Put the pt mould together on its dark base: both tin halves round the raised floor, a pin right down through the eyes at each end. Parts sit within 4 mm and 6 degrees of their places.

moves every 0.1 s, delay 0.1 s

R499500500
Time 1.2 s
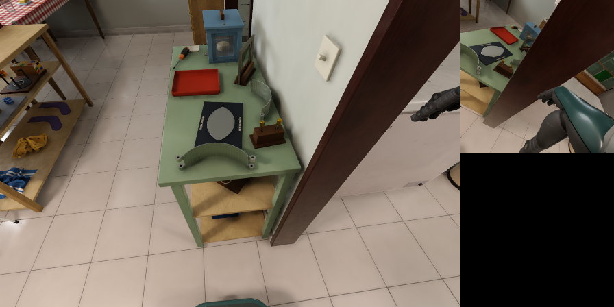C551 R590563309499600500492500600096t515488623i521606624m504606625r487607622l472604602e608514205

B500502499
B501508497
B503516494
B505525490
B507533487
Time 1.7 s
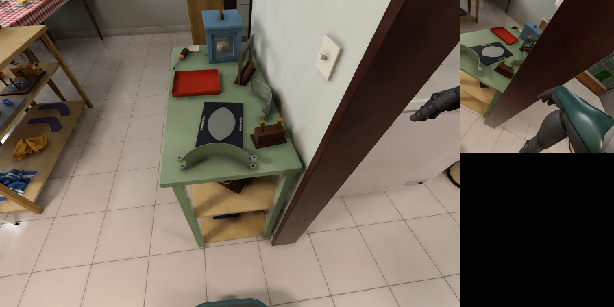C551 R589563310499600500492500600096t515488623i521606624m504606625r487607622l472604602e608514205

B508540484
B509547481
B511553479
B512559476
B513564475
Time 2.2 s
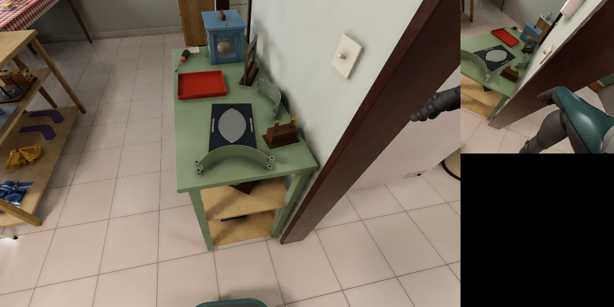C551 R589563310499600500492500600096t515488623i521606624m504606625r487607622l472604602e610514206

B514568473
B515571472
B516573470
B516575470
B516575469
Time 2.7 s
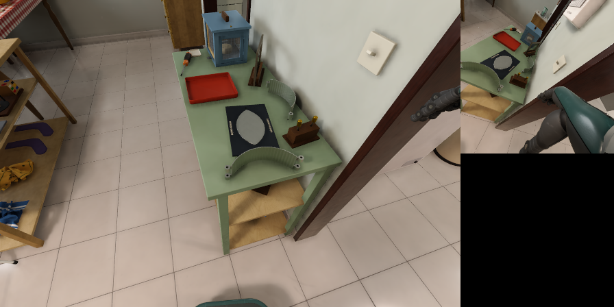C551 R590563310499600500492500600096t515488623i521606624m504606625r487607622l472604602e611514206

B515575470
B515574470
B515572472
B515568472
B514564474
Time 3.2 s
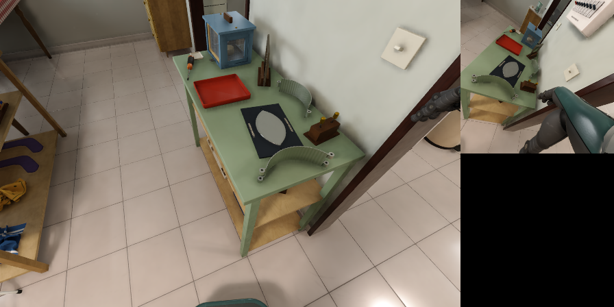C551 R590563310499600500492500600096t515488623i521606624m504606625r487607622l472604602e612514206

B512559476
B511554479
B509547481
B508541483
B506533486
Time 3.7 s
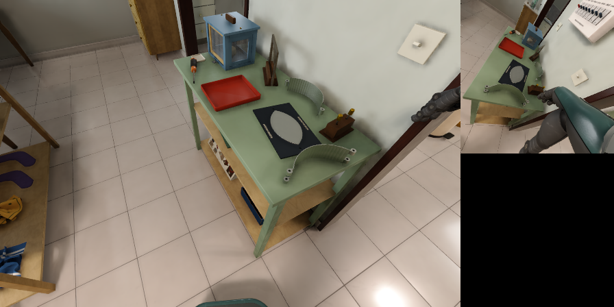C551 R590563310499600500492500600096t515488623i521606624m504606625r487607622l472604602e610514205

B505526490
B503517494
B502509497
B503504498
B509506495
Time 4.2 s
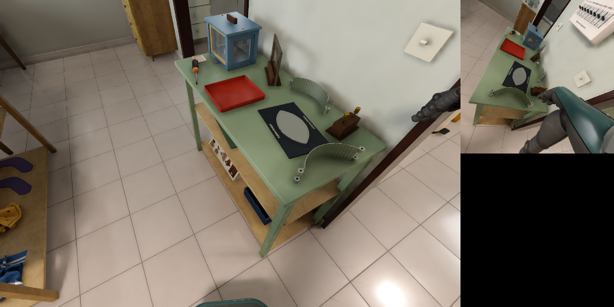C551 R590563310499600500492500600096t515488623i521606624m504606625r487607622l472604602e608514205

R498499500 B519512491
B530520487
B539526484
B546531480
B552534477
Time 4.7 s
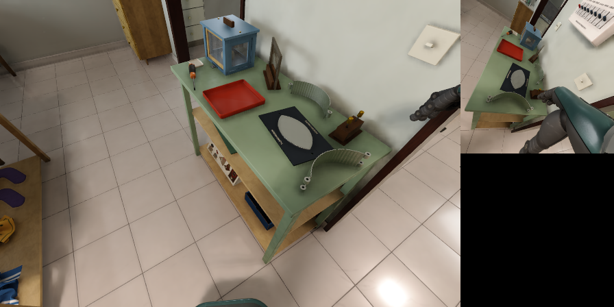C551 R589563310499600500492500600096t515488623i521606624m504606625r487607622l472604602e609513204

B556537475
B559539474
B561539473
B561539473
B558537474
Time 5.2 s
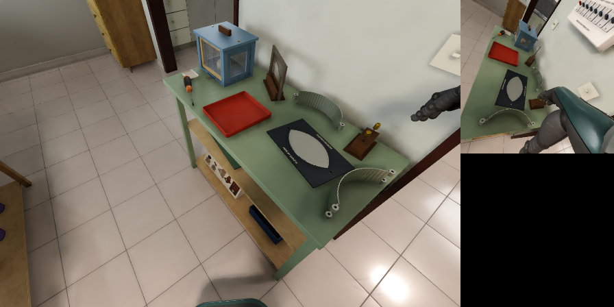C551 R590563309499600500492500600096t515488623i521606624m504606625r487607622l472604602e610514203

B553535476
B548531479
B541527482
B533521486
B523515489
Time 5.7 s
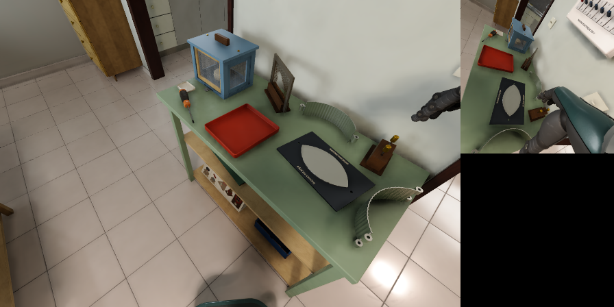C551 R590563309499600500492500600096t515488623i521606624m504606625r487607622l472604602e610514203

B514509494
hold
hold
hold
hold
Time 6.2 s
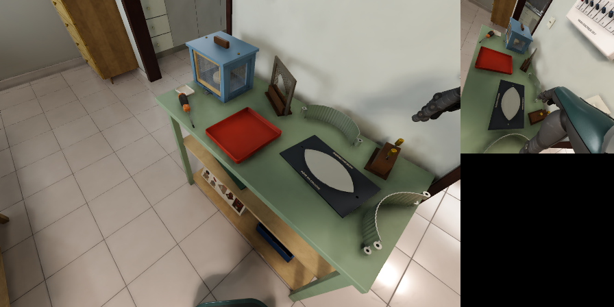C551 R590563309499600500492500600096t515488623i521606624m504606625r487607622l472604602e608514204

hold
B500500500
hold
Ri501500500m501500500r500484501l500495502
Ri502500500r500456492l502471507
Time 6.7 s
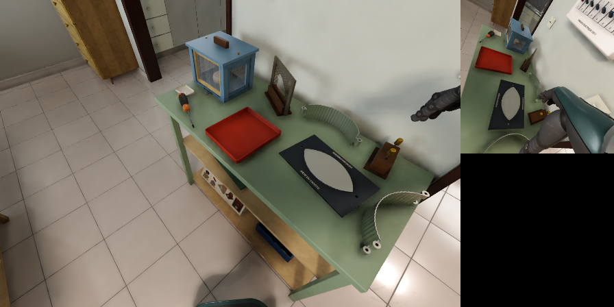C551 R590563309499600500492500600096t515488623i521606624m504606625r487606622l472604602e608514205

Ri502500500m502500500r502438465l506442491
Rr503454448l507442463
Rl505469455
Rr501497481l501494468
hold
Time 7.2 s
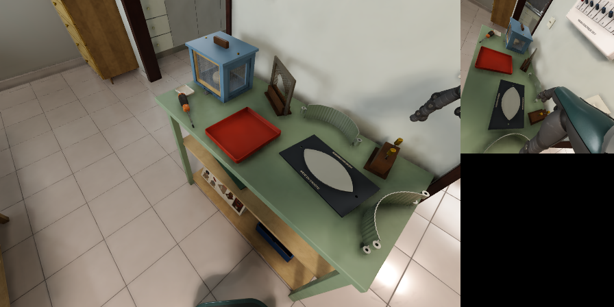C551 R590563309499600500492500600096t515488623i523606624m506606625r490540572l479538567e608514205

R499500500t500501500i500495501m500498500r500500496l500500495
R500504500500498500500t500507501i500490501m500493500
R501511500500496500500t500512501i501486501m500488500
R503521501500493500500t500515501i501488500m500488500
R505529501500490500500t500513500i500489500m500488500
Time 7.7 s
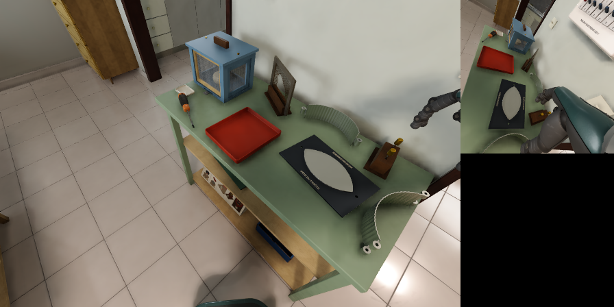C551 R591566310499600500489500599082t515497624i524593626m506597625r490540567l478539559e608515205

R507539501501487500500t500513500i500489500m500488500
R508547501501484500500t500514500i500488500m500488500
R509552501501483500500t500513500i500489500m500488500
R510554502500482500500t500511500m500488500
R509553501501483499500t500507500i500494500m500493500
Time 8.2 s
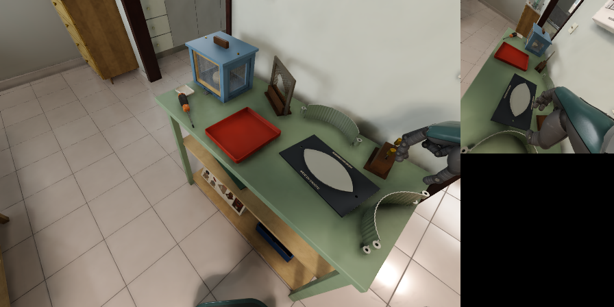C551 R595588310498600501464498593043t515518624i524575626m506578625r490540567l478539559e614526207

R508551501501484499500t500502500i500496500m500495500
R505546500501488499500t500499500i500499500m500499500
R503542501500492500500t500506499i500496499m500496499r500501498
R501533500500496500500t500499500i500499500m500499500r500501499
R500523499500498499500t500505499i500496499m500497499
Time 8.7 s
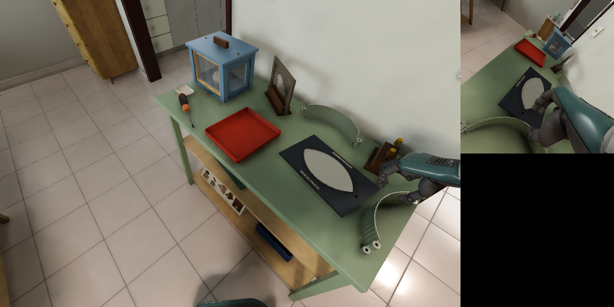C551 R598612311498600501445498584030t515524624i524569625m506570625r490540566l478539559e619536214

R500512499t500499500i500501500m500500501
hold
hold
hold
Rm500500499
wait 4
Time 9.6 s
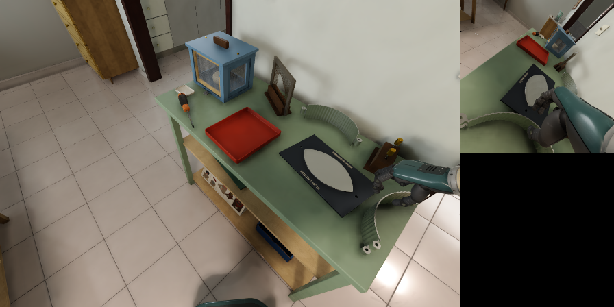C551 R598616311499600502445498583031t515524624i524569625m506570625r490541566l478539559e620537217

R498499500
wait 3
R497507501501500501500t500503500i500497500m500496500
R496514502t500504500i500496500
R497521502i500496500m500496500
R498522501t500503500i500496500m500496500
R499521500t500503500i500496500m500496500
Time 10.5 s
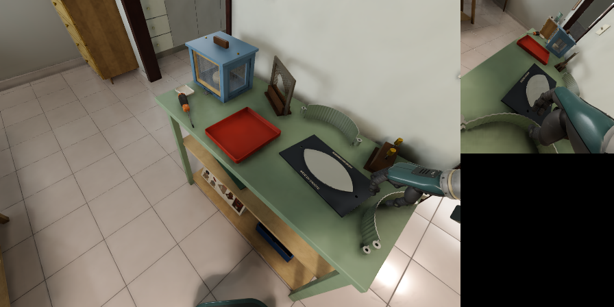C551 R598621312498600502445497583024t515527624i524566625m506566625r490541566l478539559e621539219

R499517499t500503500i500496500m500496500
R499509499t500503500i500496500m500496500
Rt500503500i500496500m500496500
Rt500503500i500496500m500496500
Rt500503500i500495500m500496500
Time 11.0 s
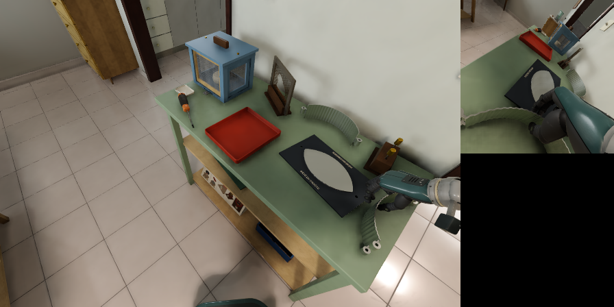C551 R598628312498600502445497583013t515531624i524560625m506560625r490541566l478539559e621541221

R499500500t500503500i500495500m500496500
Rt500504500i500495500m500496500
Rt500502500i500495500m500496500
Rt499500500i500497500m500498500
Rt500507498i499497499m500498499
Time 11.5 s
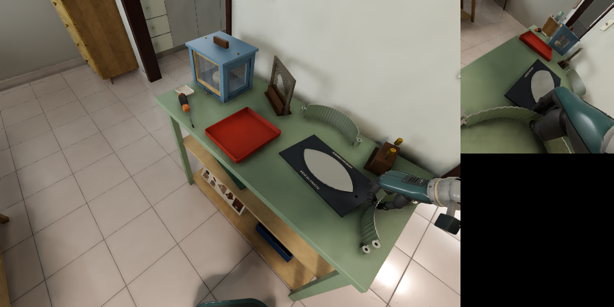C551 R598628312498600502445497583002t515536624i524553626m506553625r490541566l478539559e621541221

Rt502518493i497493496m500493496r500500497l501501498
Rt503529487i496488493m499489493
Rt503527487i497486493m499488493r500500497l501501497
Rt504527487i497485493m499487492r500500497
Rm499487493l500500498
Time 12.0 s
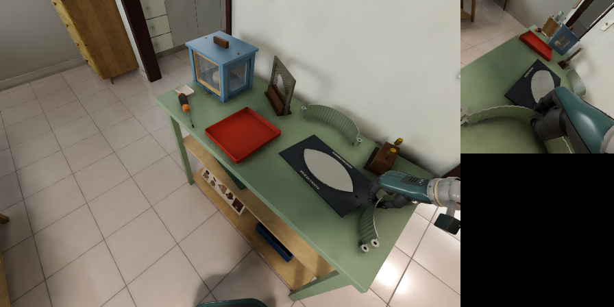C551 R598628312498600502445497583000t515539623i523551624m506552624r490541563l479540557e621541221

Ri493488495r500500497l500500498
Ri493489495l500500498
Ri494488494r500500497l500501498
R499494499
R499486500i497486493r500501498l500501498
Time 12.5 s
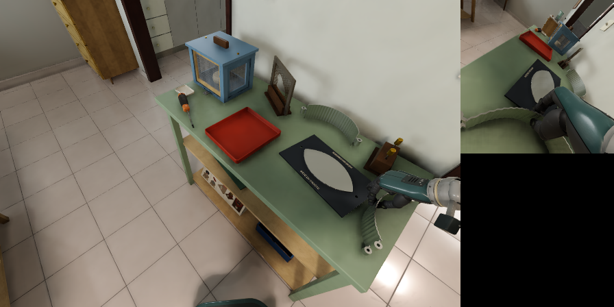C551 R598628312498600502445497583000t516539623i522551625m509551624r490540559l479540554e621541221

R498478502500503500500
R497473506500507500500
R498477511500513500500i501486493m497489493r499501499l500501499
R497487517499520500500
R496496521499524500500e500485520
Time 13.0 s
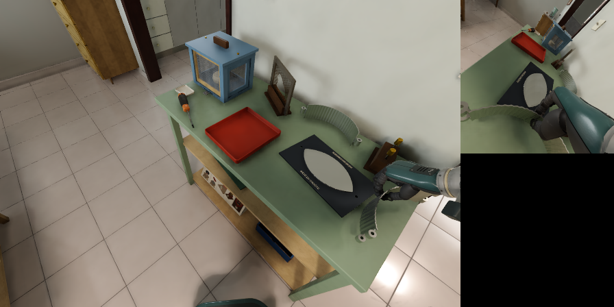C551 R597619314498600503453497588000t515538623i519550624m508550623r490542557l478541552e620537219

R494499522499524500500e501490523
R494499522500524500500e503503519
R494499523500526500500
R495499524500528499500
R496498526500530499500
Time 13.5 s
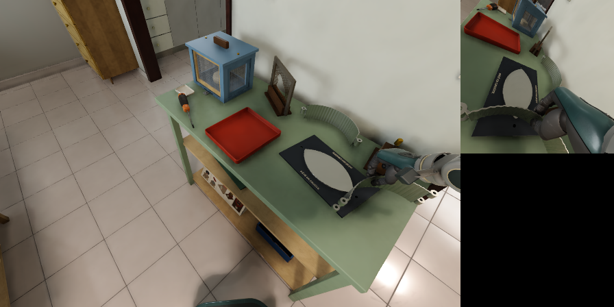C551 R595619325499600501492499600000t515539623i520551625m507550623r490542556l478542551e622536229

R495498526500530499500
R495498526501530499500
R495498525501530499500
R495498525501530500500
R495498525500529500500
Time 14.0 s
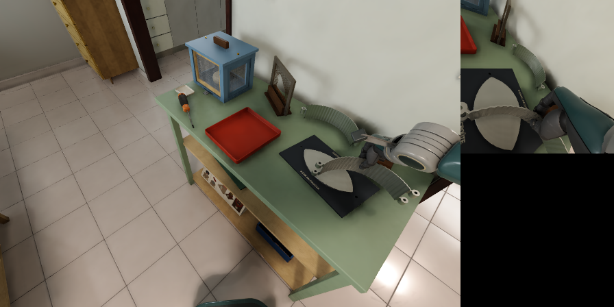C551 R594618338501600501542498591000t515539623i520551625m507550623r490542556l478542551e623552243

R495500524499528499500t503528487i499486494m498488493r500501499
R495499523500527499500
R495499520500524499500t503528487i500485493m499489494
R496498516500520499500t503527487i501481490m502493496
R497499511500515499500m502496498
